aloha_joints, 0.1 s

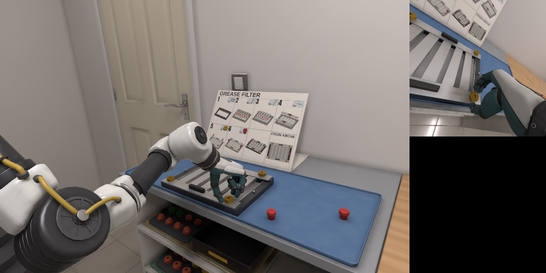R joints 1 36 96 10 -65 44, 447 -491 906, 3 -2 -100, 80 -59 4, 33, tips 14 23 124, 24 71 125, 7 71 125, -10 41 62, -22 39 58. Torso joints 441. Base. Camera -164 -690 1284, 88 37 -30, 36 -93 -7
[0.011, 0.635, 1.669, 0.172, -1.142, 0.776, 0.34, 0.014, 0.023, 0.124, 0.024, 0.071, 0.125, 0.007, 0.071, 0.125, -0.010, 0.041, 0.062, -0.022, 0.039, 0.058, 0.441, 0.000, 0.000, 0.000]

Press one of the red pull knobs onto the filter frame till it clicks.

[0.011, 0.702, 1.658, 0.241, -1.134, 0.784, 0.35, 0.014, 0.023, 0.124, 0.025, 0.071, 0.125, 0.007, 0.070, 0.125, -0.010, 0.041, 0.064, -0.021, 0.039, 0.059, 0.441, 0.000, 0.000, 0.000]
